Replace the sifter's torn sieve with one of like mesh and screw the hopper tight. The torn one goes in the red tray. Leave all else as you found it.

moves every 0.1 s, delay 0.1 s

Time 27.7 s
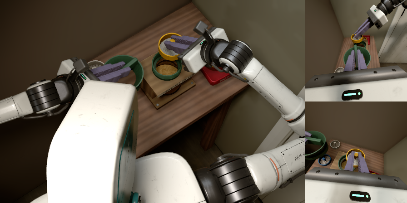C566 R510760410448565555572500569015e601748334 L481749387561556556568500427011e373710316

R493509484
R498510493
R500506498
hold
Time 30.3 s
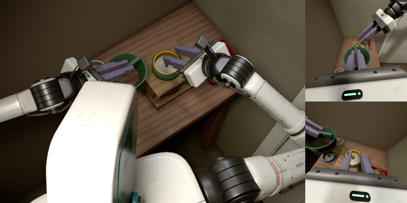C566 R513761406447565555572500570034e602750328 L484749389561557556568500427011e375710318

R546475515 L535499522
R546476515 L540498525
R541479514 L541498525
R535483512 L539501523
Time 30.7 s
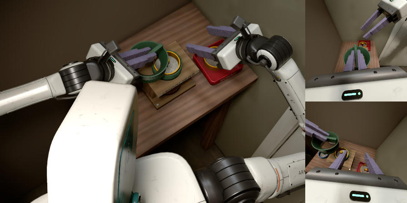C566 R533750412447565554572500570071e604750325 L500749400561557556568500426011e389709328

R525488509 L529510517
R515493505 L518517511e520508507
R506496502 L508517506
L502513502
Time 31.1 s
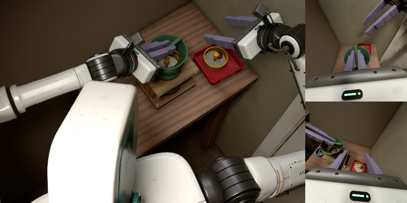C566 R542746415447565554572500570071e605748326 L512755407561556556568500427011e404713334

L500507500
hold
hold
L500502499
L500504499
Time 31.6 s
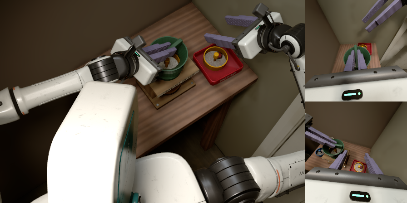C566 R542746415447565555572500570071e605748326 L512757407561556556568500427011e404714334

L499506500
L499506500
L500505500
L500504499500501500500
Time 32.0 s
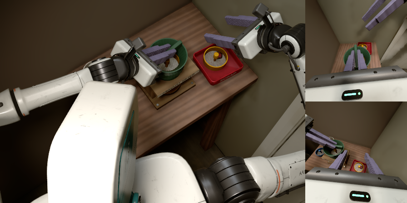C566 R542746415447565555572500570071e605748326 L512759406561556556568500427011e404716334

L500503498500508501500
L501502498500516500500
L501502498500518501500
L501502498500518501500
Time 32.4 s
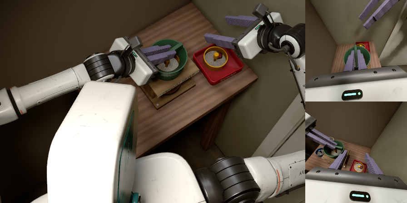C566 R542746415447565555572500570071e605748326 L512760406567556548558500419011e403715334

L500500498500519501500
L500498498500518500500
L500497498500511500500
hold
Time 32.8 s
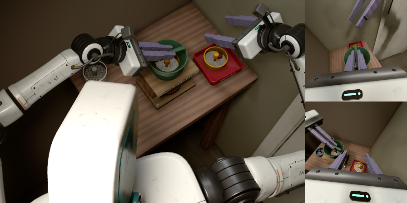C566 R542746415447565554572500570071e605748326 L512760405578556527533500406011e406725334

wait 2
R500500500 L500497499500500500540
L500497499500500500540
L500497499500500500540
L500497499500500500540
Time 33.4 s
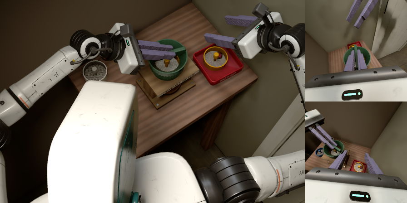C566 R542746416447565554572500570071e605748326 L512760405579556525530500405011e407726334

L500497499500500500540
L499502500500500501540
L499502501500500500531
hold
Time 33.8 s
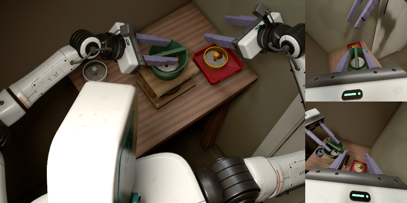C566 R542746416447565555572500570071e605748326 L512759405579556525530500405051e407725334

hold
L500501500
hold
hold
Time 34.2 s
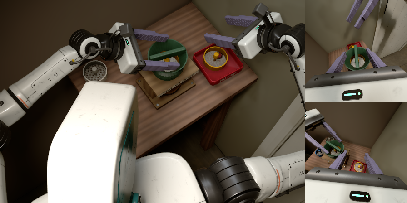C566 R542746415447565555572500570071e605748326 L512759405579556525530500405082e407725334

L492500503500499500514
L478500510500497500500
L471500517500496500500
L473500520499495500500
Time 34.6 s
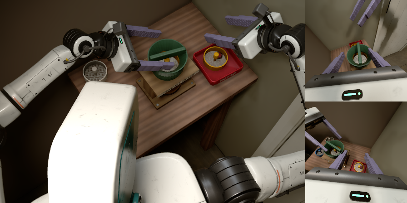C566 R542746415447565555572500570071e605748326 L504759409578556528533500406096e403726333

L481501524499494500500
L489500528500494500500
L497500532501493501500
L511502528500494501500
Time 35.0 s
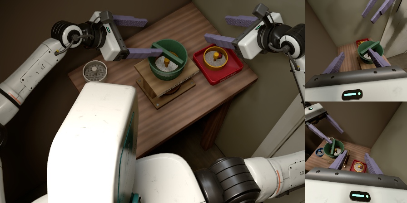C566 R542746415447565555572500569071e605748326 L499759420575556534541500409096e408725334

L521501518500493500500
L528501507501493500500
L526500495501493501500
L522500482501493501500
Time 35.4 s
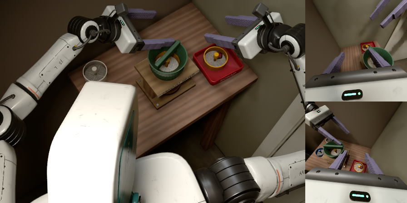C566 R542746416447565555572500569071e605748326 L508760425572556540549500413096e416724336

L512500473501493500500
L502501465499495499500
L487502469499495500500
L476503476499494500500
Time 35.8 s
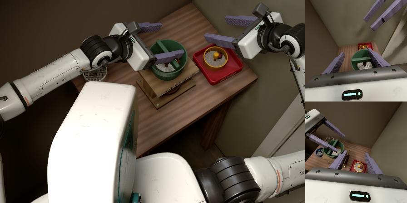C566 R542746416447565554572500570071e605748326 L510759412567556548558501419096e405713334

L469502488499494500500
L467501501499494500500
L471501514499494500500
L480501523500494501500
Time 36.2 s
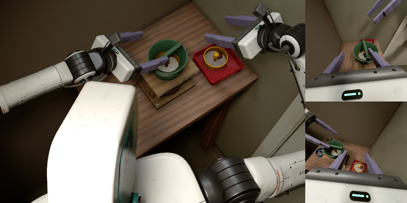C566 R542746415447565555572500570071e605748326 L497760411563556554565499424096e395710331

L490500531500494501500
L506501529500494500500
L516501522500493500500
L525501512500493500500e531495509
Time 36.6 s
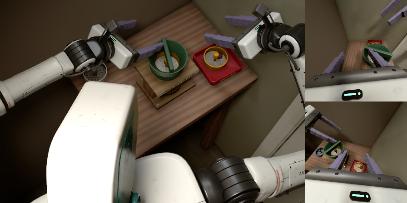C566 R542746415447565555572500569071e605748326 L496760421558556559571500430096e400711333

L528500499500493500500
L526500486500493500500
L517500476501494500500
L509501466500495500500
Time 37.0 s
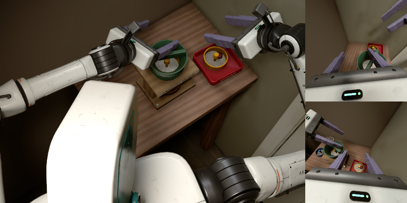C566 R542746416447565555572500570071e605748326 L507760420552556564578500437096e410709335

L494501467500494500500
L482501471500494500500
L473501483500494500500e476500493
L468502495500494501500e479497493
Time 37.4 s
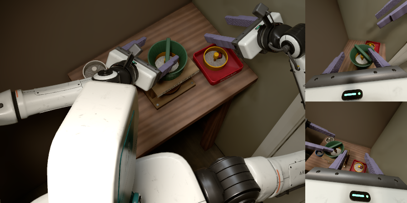C566 R542746415447565554572500570071e605748326 L501760406545556570584500446096e401710333

L470501508500494501500
L475500519500494500500
L484501528499493500500
L500502529499494500500
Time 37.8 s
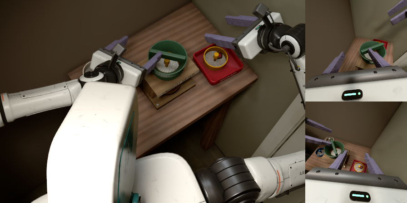C566 R542746415447565555572500570071e605748326 L491761413538556573589499454096e398711332

L512501525500493501500
L523501516501493501500e536502510
L528500503501494500500e535499508
L528500490500494500500e529500505
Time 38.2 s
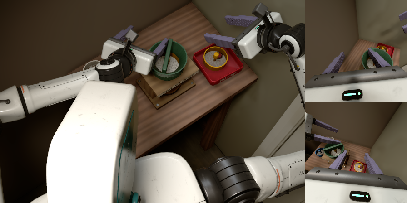C566 R542746415447565555572500569071e605748326 L499761420530557577593500463095e411711336

L523500478500494500500
L515501468500494500500
L502502467500494500500
L492502468500495500500
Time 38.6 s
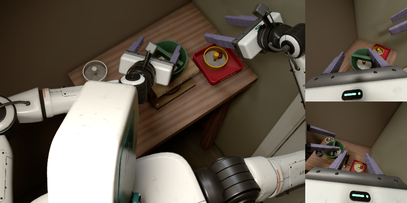C566 R542746416447565555572500570071e605748326 L504761409523557579596500472096e417712337

L484500477500496500500
L483500487500497500500
L494500498500497500460
L512501506500499500460e515498502
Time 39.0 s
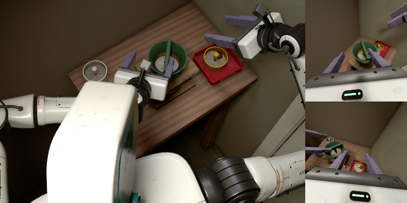C566 R542746415447565555572500570071e605748326 L499761402519556581597500477096e413712336

R501500500 L525501511500500500460
L528502513
L521502510500500500460
L509501504500500500460
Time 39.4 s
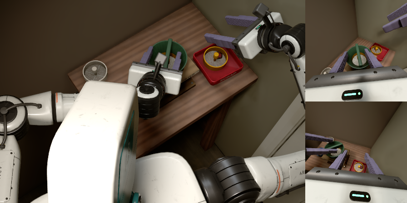C566 R543746415447565555572500569071e605748326 L509762407518556581598500478050e424713337

L502500500500500500470
hold
L500500500500501500480
hold
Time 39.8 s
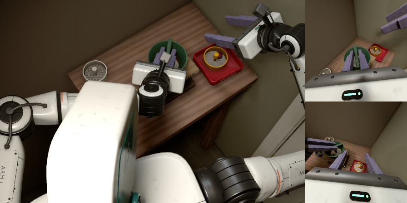C566 R542746415447565555572500570071e605748326 L510762407519556580597500477012e425713337

hold
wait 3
L500500501500508500500
L501500500500516500500
L502500500500519500500
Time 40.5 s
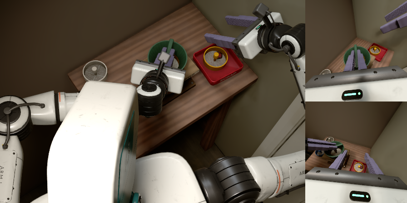C566 R543746415447565555572500570071e605748326 L510762407526557578595500469011e419713337

L502500500500519500500
L502500500500519500500e477493496
L502501499500519500500
L502501499500520500500
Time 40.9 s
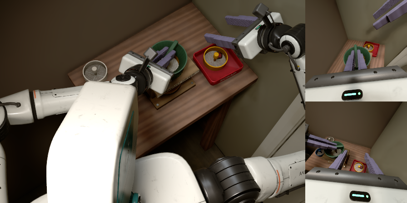C566 R542746415447565555572500570071e605748326 L511762407545557569584500446011e411711336

L502501498500520500500
L502501498500517500500
L501501498500515500500
L501500499500512500500
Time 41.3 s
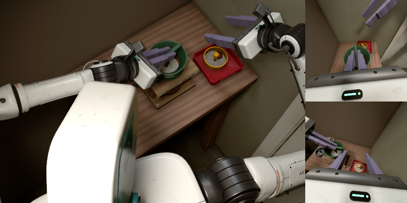C566 R542746415447565555572500570071e605748326 L512762406562557555567500425011e406706334

hold
hold
hold
L500500499502504501526
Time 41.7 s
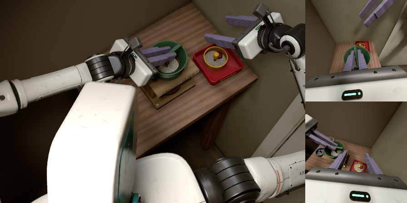C566 R542745415447565555572500570071e605748326 L512762406566557550561499421014e407702334

hold
hold
hold
hold
